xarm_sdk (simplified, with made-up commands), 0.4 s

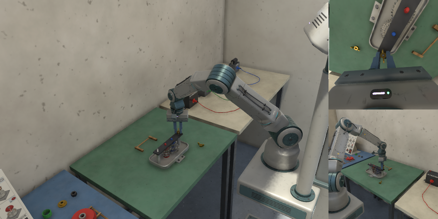R 580 68 106, 1 0 -100, 87 50 0, 17. Base. Camera -165 1069 970, 55 -67 -50, -79 -60 -7
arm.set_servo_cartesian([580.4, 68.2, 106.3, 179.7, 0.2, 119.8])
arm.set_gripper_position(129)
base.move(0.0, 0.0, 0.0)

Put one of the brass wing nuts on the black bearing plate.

arm.set_servo_cartesian([580.3, 67.7, 108.6, 179.8, 0.1, 119.2])
arm.set_gripper_position(291)
base.move(-0.1, 0.0, 0.0)
